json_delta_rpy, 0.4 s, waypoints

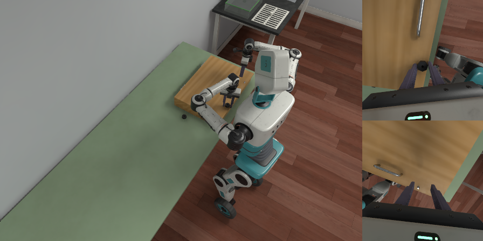R 413 -387 177, 0 0 -100, 41 -91 0, 56. L 326 -110 117, 0 0 -100, -88 -47 0, 38. Base. Camera -254 994 1621, 39 -43 -81, -73 -68 0

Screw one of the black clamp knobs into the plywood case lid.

{"right": {"rotation": {"roll": 0.1, "pitch": 0.0, "yaw": 0.3}}, "left": {"position": {"x": 0.1, "y": -0.7, "z": -0.3}, "rotation": {"roll": 0.0, "pitch": 0.0, "yaw": -0.2}, "grip": 0.22}}
